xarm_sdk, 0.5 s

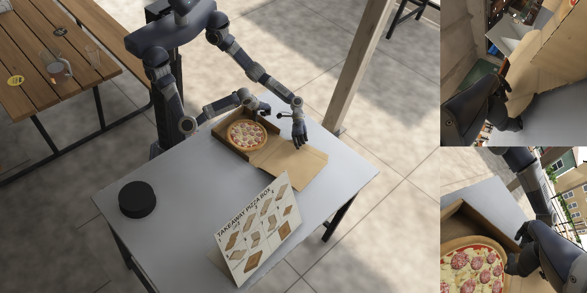R 508 104 932, 26 -2 -96, 7 100 -1, 20, tips 17 23 106, 17 71 108, 6 44 74, -10 41 66, -22 39 60. L 750 134 867, 60 -21 -77, -30 84 -46, 27, tips 16 -18 106, 16 -77 108, 6 -44 74, -10 -40 66, -22 -39 59. Base. Camera 1209 -1069 2389, -39 48 -79, 74 67 4
right.set_servo_cartesian([507.9, 103.9, 931.6, -179.6, 15.3, 176.1])
right.set_gripper_position(177)
right.move_thumb(17.0, 22.5, 106.2)
right.move_index(17.1, 71.3, 107.5)
right.move_middle(6.5, 43.7, 74.1)
right.move_ring(-9.9, 40.5, 65.9)
right.move_little(-21.5, 38.9, 59.5)
left.set_servo_cartesian([749.9, 134.0, 866.6, -149.0, 26.3, -145.6])
left.set_gripper_position(243)
left.move_thumb(16.4, -17.8, 106.3)
left.move_index(16.0, -76.7, 107.6)
left.move_middle(6.4, -43.8, 74.1)
left.move_ring(-9.7, -40.3, 65.9)
left.move_little(-21.6, -39.5, 59.1)
base.move(0.0, 0.0, 0.0)

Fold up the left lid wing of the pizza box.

right.set_servo_cartesian([588.2, 23.7, 926.0, -179.6, 21.5, 169.2])
right.set_gripper_position(240)
right.move_thumb(16.2, 17.2, 106.4)
right.move_index(16.5, 77.3, 107.6)
right.move_middle(6.5, 43.9, 73.6)
right.move_ring(-9.9, 40.6, 65.4)
right.move_little(-21.3, 38.8, 59.5)
left.set_servo_cartesian([749.7, 133.3, 865.4, -148.7, 26.1, -145.4])
left.set_gripper_position(246)
left.move_thumb(18.4, -17.1, 106.5)
left.move_index(15.7, -76.8, 107.6)
left.move_middle(6.4, -43.9, 73.7)
left.move_ring(-9.8, -40.7, 65.2)
left.move_little(-21.4, -39.5, 59.2)
base.move(0.0, -0.2, 0.0)
